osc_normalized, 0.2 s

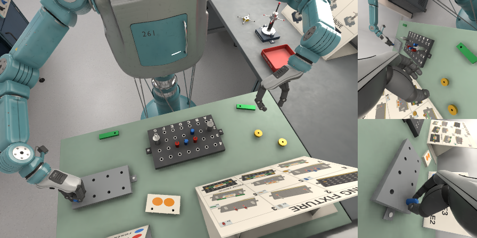R 569 -407 42, 40 -15 -91, 34 94 0, 3, tips 15 33 124, 16 59 125, 6 44 73. L 470 297 161, 42 6 -91, 15 98 13, 38, tips 15 -20 125, 23 -74 125, 6 -73 125. Base. Camera 759 -77 719, -50 9 -86, 25 97 -4

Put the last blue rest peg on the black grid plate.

[0.000, 0.000, 0.024, 0.000, 0.000, 0.000, 1.00, 0.002, 0.007, -0.001, 0.001, -0.007, -0.003, 0.000, 0.001, -0.010, 0.000, 0.000, 0.000, 0.000, 0.000, 0.000, 0.20, 0.000, 0.000, 0.000, 0.000, 0.000, 0.000, 0.000, 0.000, 0.000, 0.000, 0.000, 0.000]
